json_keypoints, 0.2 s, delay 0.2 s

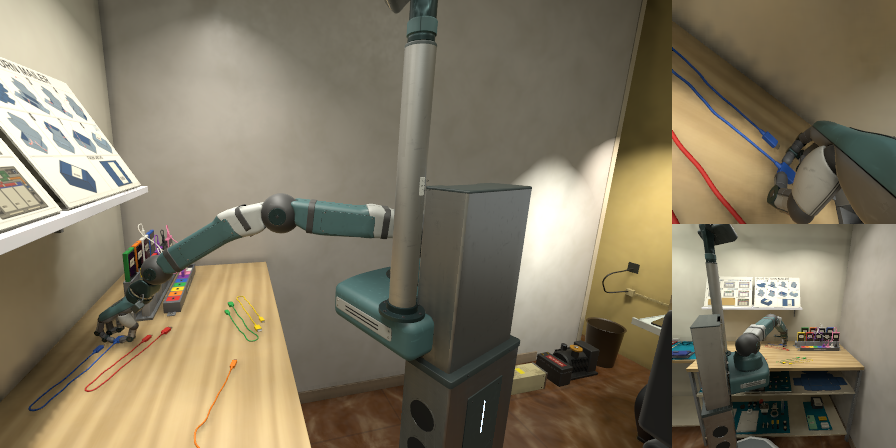R 513 627 -5, 2 0 -100, 59 81 1, 4, tips 18 33 106, 19 61 107, 6 44 63. Base. Camera -463 631 501, 79 -58 -20, -59 -81 3
{"arm": {"points": [511.2, 627.0, 115.1, 506.1, 616.9, -5.0, 520.2, 636.5, -4.8], "thumb": [17.7, 33.4, 105.6], "index": [18.7, 60.8, 106.9], "middle": [6.5, 44.3, 63.4]}, "base": [0.0, 0.0, 0.000]}

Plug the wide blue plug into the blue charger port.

{"arm": {"points": [511.6, 626.8, 115.0, 507.5, 618.1, -5.1, 519.4, 634.7, -5.0], "thumb": [18.2, 36.1, 104.4], "index": [18.6, 56.9, 105.7], "middle": [6.5, 44.6, 63.3]}}
